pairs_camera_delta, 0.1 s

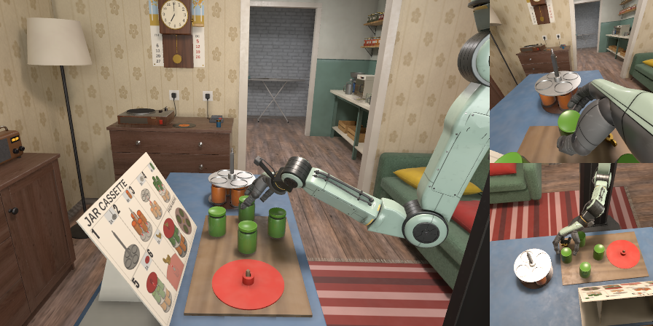R 10 124 1069, -64 65 40, 24 -32 92, 65, tips 20 14 148, 31 99 150, 8 98 150, -13 48 79. Base. Camera 563, 2 -94 -33

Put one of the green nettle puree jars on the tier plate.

position x=+0 y=+13 z=+4 grip=-8 thumb thumb_x=+0 thumb_y=+6 thumb_z=+0 index index_x=+0 index_y=-5 index_z=+0 middle middle_x=+0 middle_y=-5 middle_z=+0 ring ring_x=+0 ring_y=+0 ring_z=+0 | base forward=+0 left=+0 turn_left=+0.0
